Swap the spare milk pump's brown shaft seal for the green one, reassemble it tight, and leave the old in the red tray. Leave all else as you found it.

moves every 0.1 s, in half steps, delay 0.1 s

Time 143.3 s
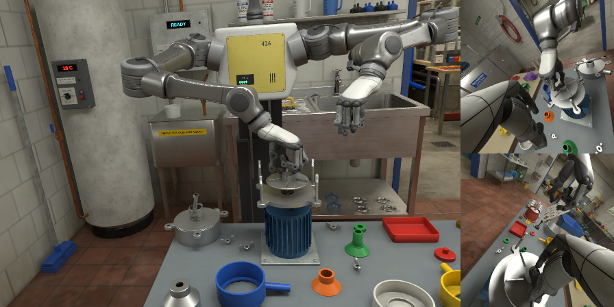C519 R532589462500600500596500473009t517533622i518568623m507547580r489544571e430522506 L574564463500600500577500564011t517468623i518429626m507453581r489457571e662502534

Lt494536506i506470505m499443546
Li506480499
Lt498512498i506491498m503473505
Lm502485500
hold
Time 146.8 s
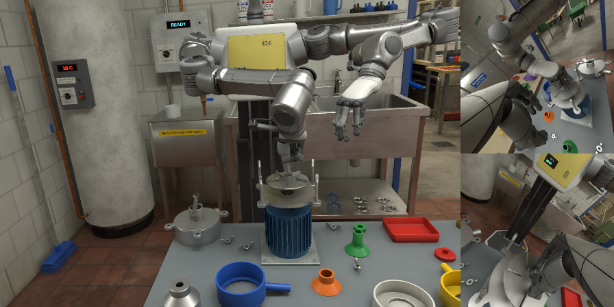C519 R533589462500600500524500597003t517537622i519564623m507549568r489545561e474524500 L574564463500600500577500564040t514477634i526422635m507421635r489457571e662502533

R494498501498614500500i499504500e368510503
R492498501500624498500e357502514
R494498503500620496500e371490518
R496498502500612496500t500501500e397472518
R498498504498604496500
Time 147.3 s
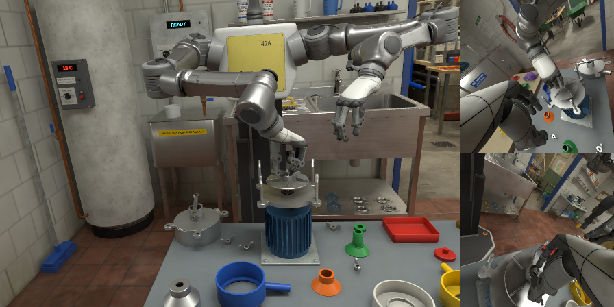C519 R532589461498600499591502541009t517533622i518568622m507549568r489545561e444523502 L573564463500600500577500564040t514477634i526422635m507421635r489457571e662502534

R498498504498592496500e447454511
R499498506500582496500i500500501e465468509
R499498506500578496500i500499501
R499500506498588498500t500499500m500499502r500500502
R499500506498598498500m500499505r500499504
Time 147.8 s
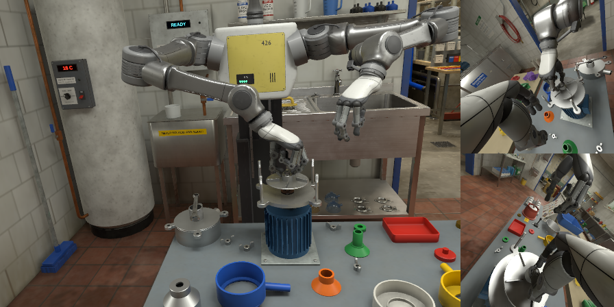C519 R532589462499600501593502463008t517534622i518568623m507549568r489545561e431515505 L574564463500600500577500564040t514477634i526422635m507421635r489457571e662502533

R498500504498608498500m500499506r500499505
R498500502496618498500e550574497
R498500502496624500500
R500498504498626500500
R500498504498594502500i500501500e585534490
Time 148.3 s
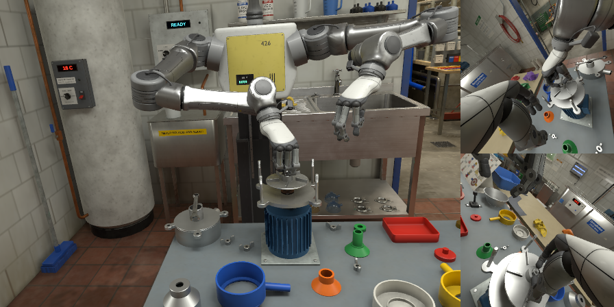C519 R532589462500600501523500403008t517533622i518567623m507547574r489544566e438534506 L573564464500600500577500564040t514477634i526422635m507421635r489457571e662502534

R498498504498548502500
hold
Ri499501501
Ri499502501m500500504r500499503
Rt500503500i500498501m499500506r500499505
